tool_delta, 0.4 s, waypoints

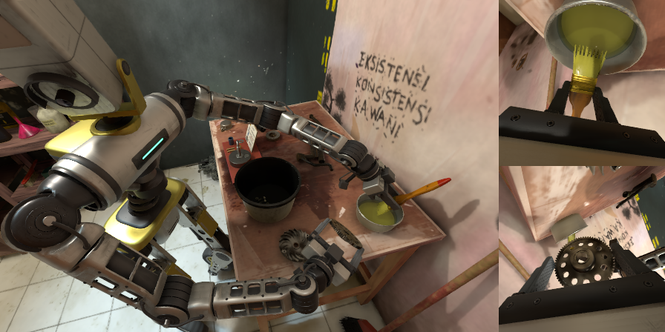R 205 593 315, 65 22 73, -67 -27 69, 100. L 391 584 424, 65 69 -30, 41 1 91, 40. Base. Camera 1474, -6 69 72, 100 9 0

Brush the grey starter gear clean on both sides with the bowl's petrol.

R499500500500500500490 L487446452511507466490 B500500500
